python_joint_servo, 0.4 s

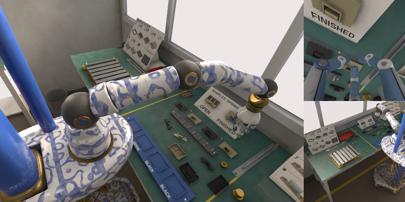R joints 14 70 -20 40 19 72 65, 668 -223 77, 1 0 -100, -3 -100 0, 19, tips 0 -18 146, 15 9 147, -15 9 146. Torso joints 592. Base. Camera 25 -413 677, 43 62 -66, 85 -53 6
arm.servo_j([0.238, 1.216, -0.347, 0.693, 0.340, 1.261, 1.132])
arm.gripper.move(0.019)
arm.move_thumb(0.000, -0.018, 0.146)
arm.move_index(0.015, 0.009, 0.147)
arm.move_middle(-0.015, 0.009, 0.146)
torso.move(0.592)
base.move(0.000, 0.000, 0.000)

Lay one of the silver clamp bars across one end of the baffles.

arm.servo_j([0.236, 1.217, -0.347, 0.692, 0.339, 1.261, 1.133])
arm.move_middle(-0.015, 0.009, 0.147)
base.move(0.008, -0.072, 0.000)
